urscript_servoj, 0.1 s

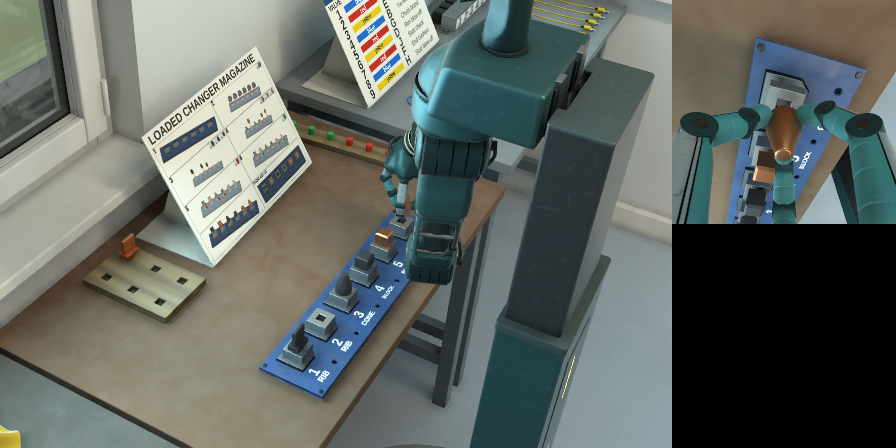R joints 68 13 115 31 -100 141, 274 -332 81, 0 0 -100, -96 27 0, 26, tips 0 -21 151, 18 11 151, -18 11 151. Torso joints 617. Base. Camera -282 1099 1264, 34 -69 -63, -88 -48 5
servoj([1.1891, 0.2261, 2.0145, 0.5450, -1.7438, 2.4566])
rq_move(211)
set_thumb([0.000, -0.021, 0.151])
set_index([0.018, 0.011, 0.151])
set_middle([-0.018, 0.011, 0.151])
set_torso([0.617])
set_base([0.000, 0.000, 0.0000])

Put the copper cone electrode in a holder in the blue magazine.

servoj([1.1880, 0.2186, 2.0008, 0.5425, -1.7250, 2.4445])
rq_move(236)
set_thumb([0.000, -0.005, 0.143])
set_index([-0.002, -0.004, 0.138])
set_middle([0.002, -0.002, 0.139])
set_base([0.000, 0.000, -0.0004])
